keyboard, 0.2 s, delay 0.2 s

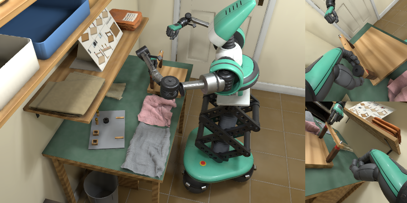R 132 1123 1913, -40 86 -32, -68 -51 -53, 0, tips 35 65 102, 20 42 64, 5 40 64, -10 38 59, -22 37 55. L 3 1109 1513, 0 100 0, -41 0 -91, 40, tips 15 -19 124, 24 -73 126, 7 -74 126, -10 -42 56, -22 -41 51. Base. Camera 1286, 0 67 74, 100 0 0

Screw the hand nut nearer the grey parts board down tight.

L> z11 ring 0 2 2
